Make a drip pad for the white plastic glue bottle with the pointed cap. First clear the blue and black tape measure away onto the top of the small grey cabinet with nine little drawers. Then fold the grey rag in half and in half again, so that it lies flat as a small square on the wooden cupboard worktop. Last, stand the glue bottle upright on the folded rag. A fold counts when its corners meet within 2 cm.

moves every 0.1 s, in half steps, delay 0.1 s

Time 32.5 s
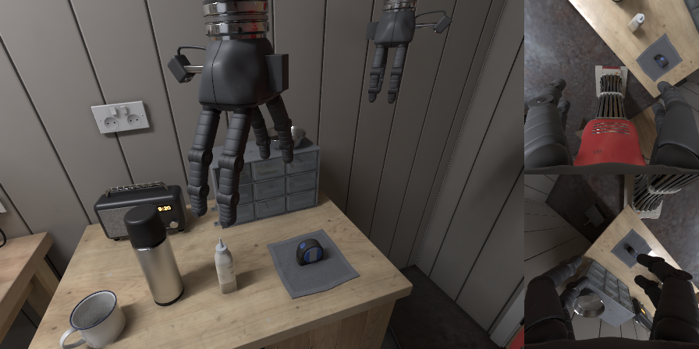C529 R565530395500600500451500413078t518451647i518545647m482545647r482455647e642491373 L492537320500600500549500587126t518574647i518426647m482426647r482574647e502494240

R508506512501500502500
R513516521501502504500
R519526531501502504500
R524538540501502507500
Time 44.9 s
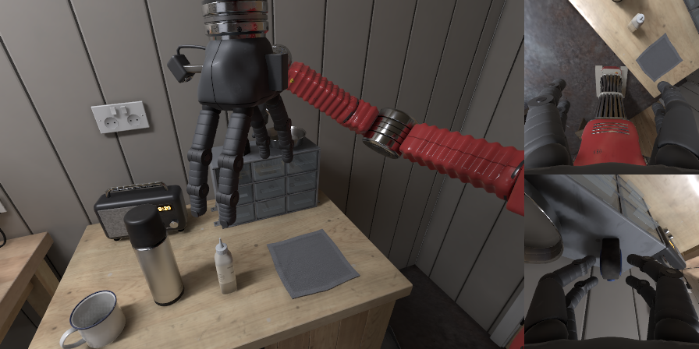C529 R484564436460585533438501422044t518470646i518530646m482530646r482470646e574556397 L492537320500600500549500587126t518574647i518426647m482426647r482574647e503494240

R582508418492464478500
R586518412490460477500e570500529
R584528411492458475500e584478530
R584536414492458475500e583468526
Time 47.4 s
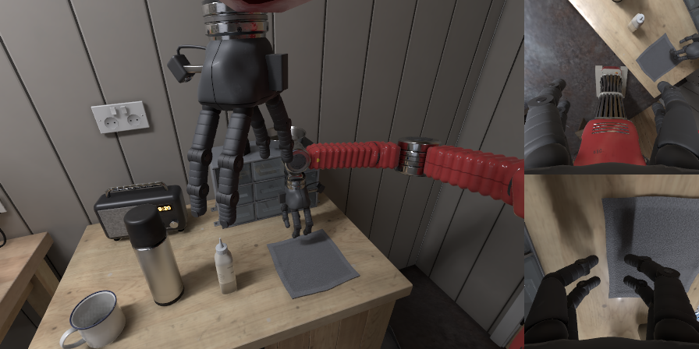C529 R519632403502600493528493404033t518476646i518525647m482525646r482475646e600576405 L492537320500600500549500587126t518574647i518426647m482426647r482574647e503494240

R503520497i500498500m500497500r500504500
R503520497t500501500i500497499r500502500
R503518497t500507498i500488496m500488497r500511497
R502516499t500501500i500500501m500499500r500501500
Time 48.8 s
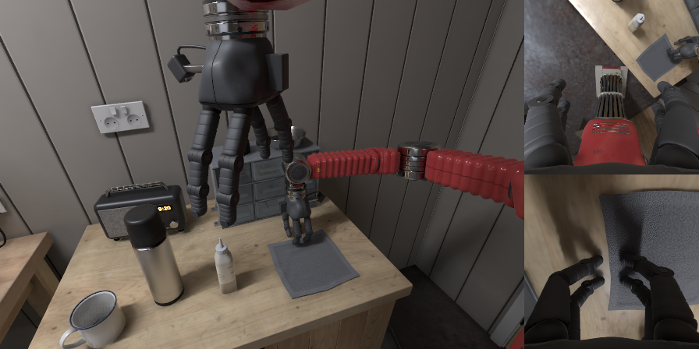C529 R519639402502600493528493404023t518481646i518520647m482520646r482481646e600579404 L492537320500600500549500587126t518574647i518426647m482426647r482574647e503494240

Rt500505500i500495500m500495500r500505500
Rt500504500i500495500m500495500r500505500
Rt500505500i500495500r500505500
Rt500505500i500495500m500495500r500505500
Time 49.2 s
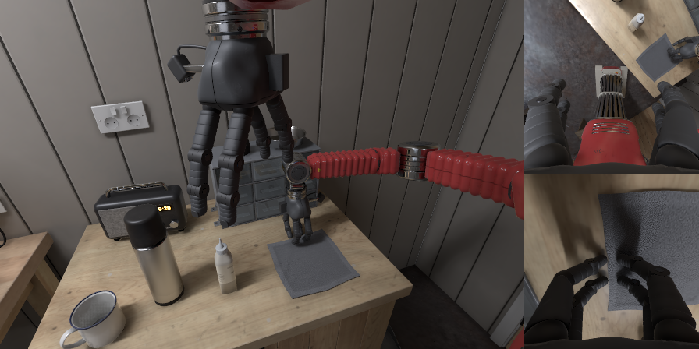C529 R519639402502600493529493404012t518487646i518515647m482515646r482487647e600579404 L492537320500600500549500587126t518574647i518426647m482426647r482574647e503494240

Rt500505500i500495500r500505500
Rt500505500i500495500m500495500r500505500
Rt500505500i500494500m500495500r500505500
Rt500505500i500494500m500495500r500506500
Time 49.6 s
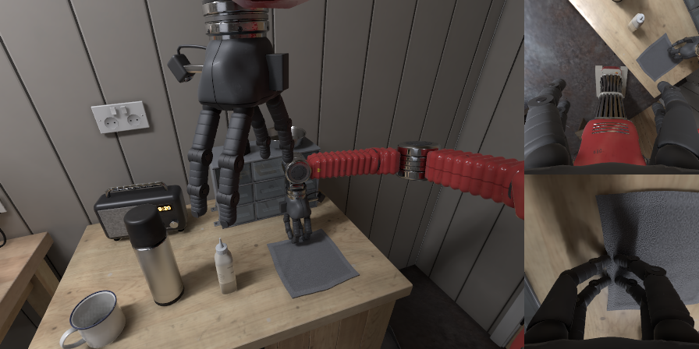C529 R519639402502600493529493404003t518492647i518511647m482511647r482492647e600579404 L492537320500600500549500587126t518574647i518426647m482426647r482574647e503494240

Rt500506499i500499499m500494500r500507499
Rt500503499m500494500r500507499
Rt500507497i500490496m500492497r500510496
Rt500515492i500476489m500479489r500522488
Rt500523486i500465480m500468480r500533478
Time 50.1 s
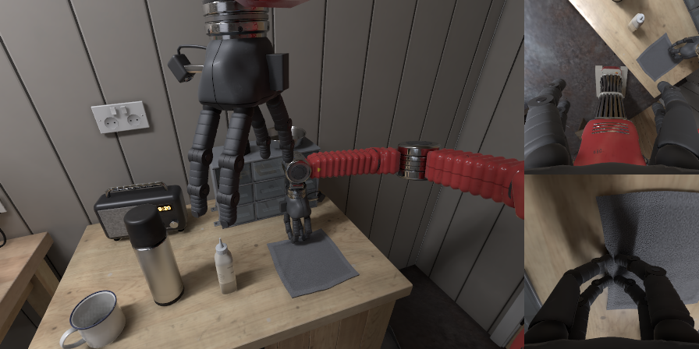C529 R519639402501600493529493404000t518495648i518511647m482510648r482494648e600579405 L492537320500600500549500587126t518574647i518426647m482426647r482574647e503494240

R505498493504500499500t500526484i500462477m500465477r500536475
R508486482510500502500m500466478r500535475
R514472464518500506500
R518460450525500507500m500469480r500532477
R521458436529500509500
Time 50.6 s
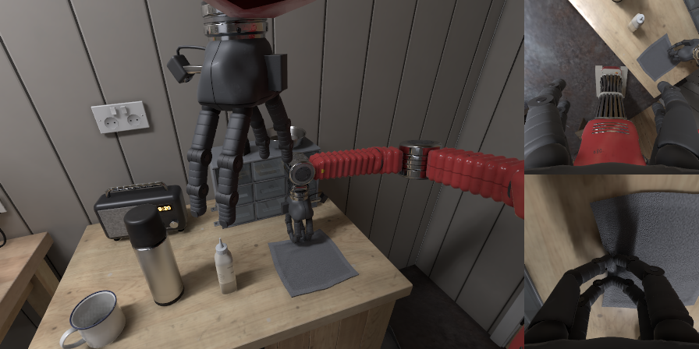C529 R520637399500600500529500404000t518496647i518510647m482506646r482498647e603578405 L492537320500600500549500587126t518574647i518426647m482426647r482574647e503494240

R522464425532500509500
R524474418532498509500e492494499
R526484414529498509500
R525496422525500507500
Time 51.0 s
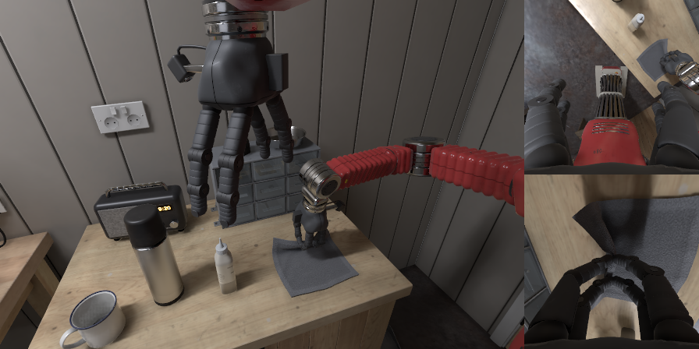C529 R525630385493597522528523407000t518496647i518510647m482506646r482497647e604576406 L492537320500600500549500587126t518574647i518426647m482426647r482574647e503494240

R523512429521500506500
R518520442514500504500
R515522450508500501500
R513520460506500500500
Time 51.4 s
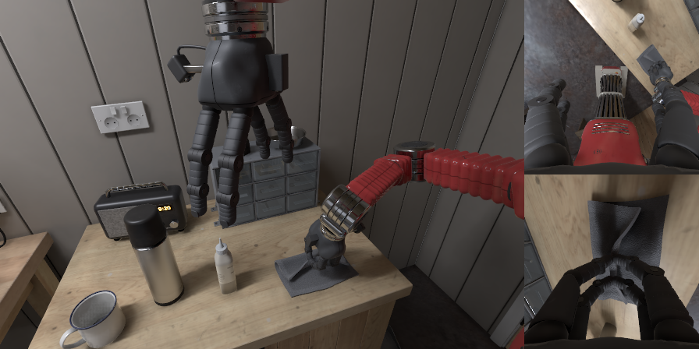C529 R529632371488593536527538411000t518496647i518510647m482506646r482497647e598580404 L492537320500600500549500587126t518574647i518426647m482426647r482574647e503494240

R511518467e481506493
R507510478503500500500e483496496
hold
R503500497500500500500
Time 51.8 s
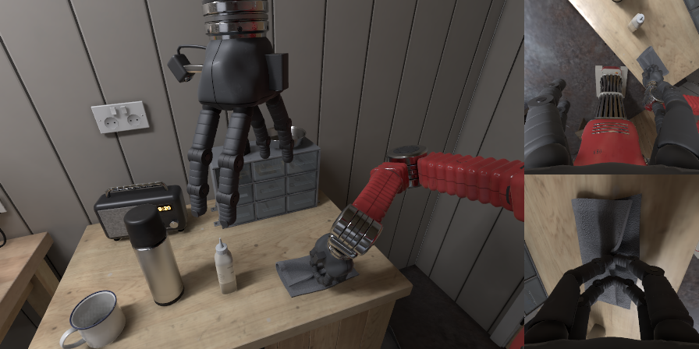C529 R531635365488591539527541413000t518496647i518510647m482506646r482497647e593582402 L492537320500600500549500587126t518574647i518426647m482426647r482574647e503494240

hold
hold
hold
hold
hold
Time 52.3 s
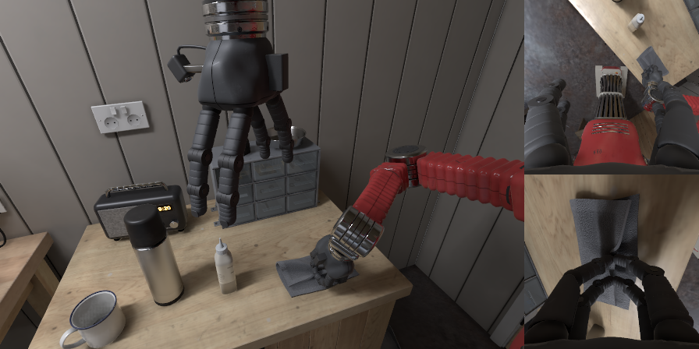C529 R531636364488591539527541413000t518496647i518510647m482506646r482497647e593582402 L492537320500600500549500587126t518574647i518426647m482426647r482574647e503494240

R500498500
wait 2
R502498499
R503498497
R508492493501494502500
R513488491501486502500
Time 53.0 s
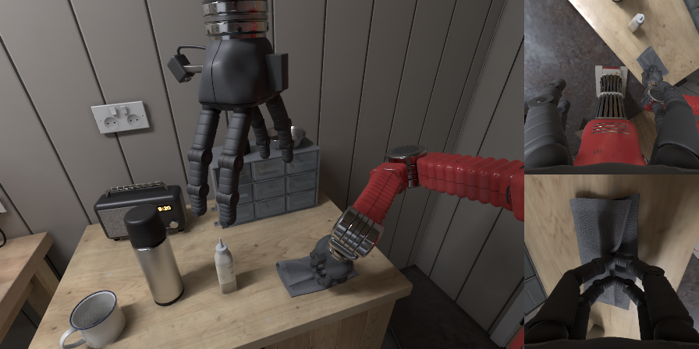C529 R531636364488591539527541413000t518496647i518510647m482506646r482497647e593582402 L492537320500600500549500587126t518574647i518426647m482426647r482574647e503494240

R513494491500484500500
R510504494500488500500
R506506495500494500500
hold
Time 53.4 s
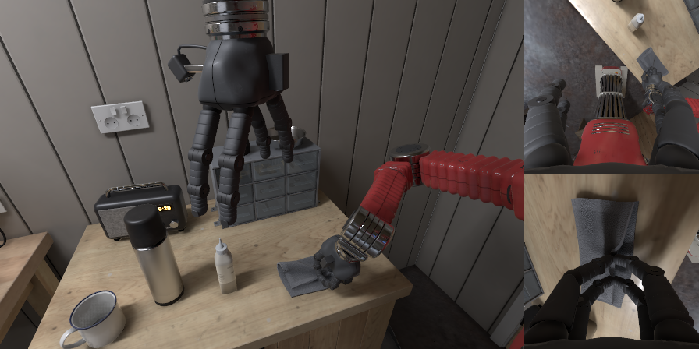C529 R533636363484591538535541416000t518496647i518510647m482506646r482497647e596581403 L492537320500600500549500587126t518574647i518426647m482426647r482574647e503494240

hold
hold
R502494496500496500500
R503492495500492500500
R502492493500488500500
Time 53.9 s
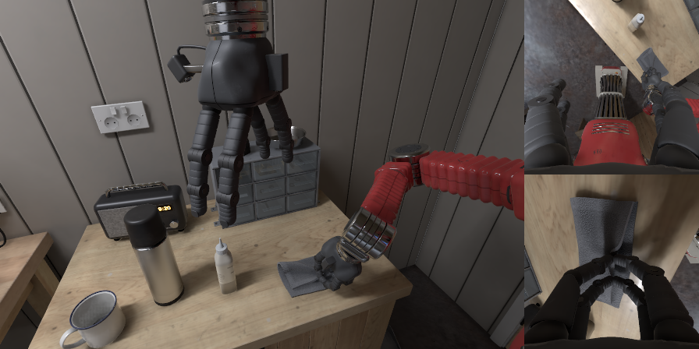C529 R533636362483591537537541417000t518496647i518510647m482506646r482497647e596581403 L492537320500600500549500587126t518574647i518426647m482426647r482574647e503494240

R503496492500488500500
R502500493500490500500
R503504495500492500500
hold
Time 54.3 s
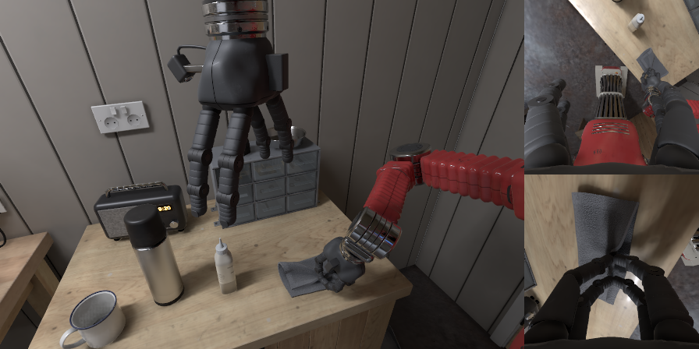C529 R533636361481591536543541420000t518496647i518510647m482506646r482497647e597581403 L492537320500600500549500587126t518574647i518426647m482426647r482574647e503494240

hold
hold
Rt500509494i500482491m500489494r500514492
Rt500492498i500506499m500506500r500494500
hold
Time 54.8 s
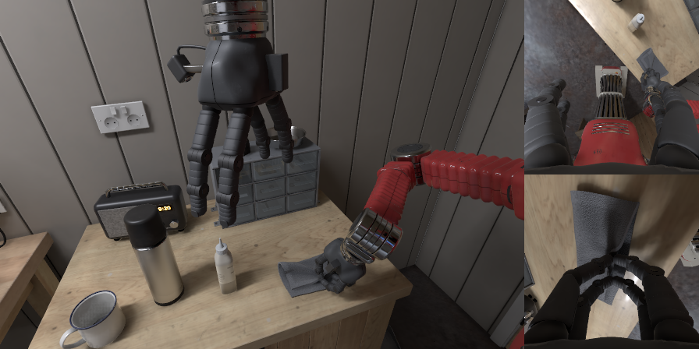C529 R533636361480591536544541420000t518494647i518510647m482507646r482497647e597581403 L492537320500600500549500587126t518574647i518426647m482426647r482574647e503494240

Rt500490499i500506499m500507500r500494499
Rt500487501i500508500m500508500r500494499
Ri500508500m500509501r500494499
Rt500494501i500507501m500509501r500493500
